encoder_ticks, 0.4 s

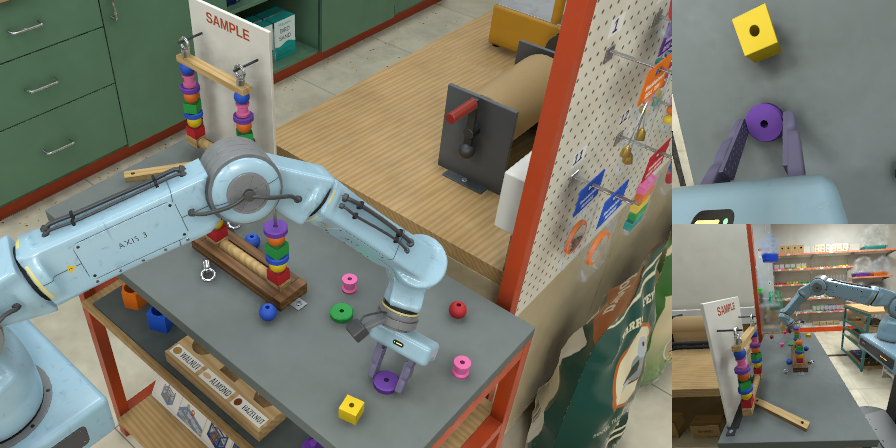R joints 21 69 -15 66 -27 83 -58, 535 -323 16, -49 -6 -87, -12 99 -1, 41. Torso joints 576. Camera -66 -765 963, 57 51 -65, 68 -73 2
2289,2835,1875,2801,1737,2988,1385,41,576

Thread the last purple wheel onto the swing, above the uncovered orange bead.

2273,2801,1872,2803,1723,3032,1373,31,576
